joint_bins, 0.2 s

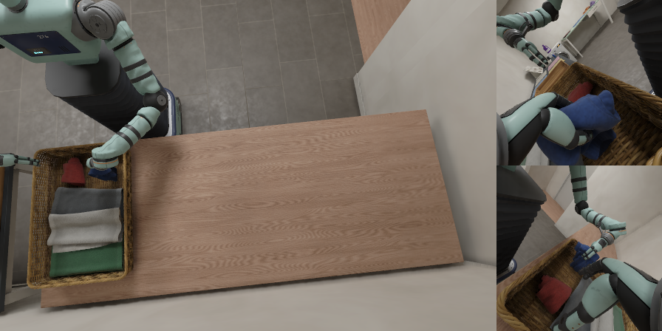R joints 53 58 -39 99 128 -88 -21, 464 -170 201, 0 4 -100, 1 100 4, 81, tips 12 -9 103, 18 86 105, 3 88 105. L joints 43 26 -24 90 104 -106 -15, 476 83 116, 0 -2 -100, 1 100 -2, 13, tips 13 -26 104, 18 -51 105, 4 -53 105. Torso joints 285. Base. Camera 742 667 1186, -20 0 -98, 8 100 -1

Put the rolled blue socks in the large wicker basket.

128 128 128 128 128 128 128 255 128 128 128 128 128 128 128 128 128 123 123 129 122 121 135 116 1 128 128 128 128 128 128 128 128 128 128 128 128 128
